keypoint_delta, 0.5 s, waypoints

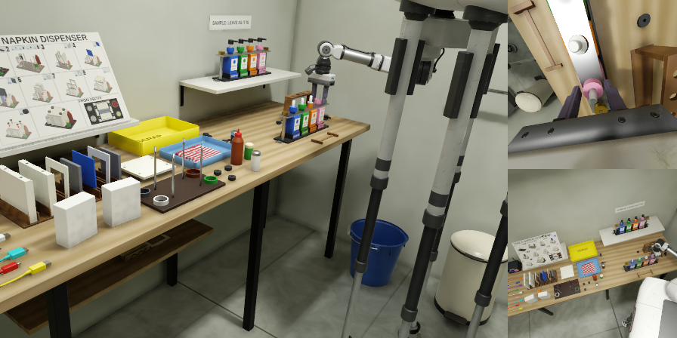R 325 448 1982, 0 100 0, -77 0 64, 43. Base. Camera 581, 3 38 93, 100 -8 0

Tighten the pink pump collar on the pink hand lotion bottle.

R500500501467500527533500472 B500500500
